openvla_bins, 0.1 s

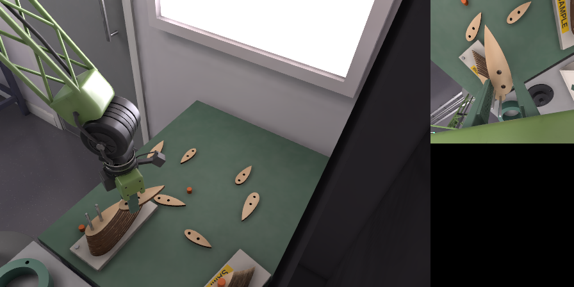R -201 142 780, -4 71 70, 58 59 -57, 37. Camera 827, 4 -71 -70

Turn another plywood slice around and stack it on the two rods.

113 128 123 129 116 116 85
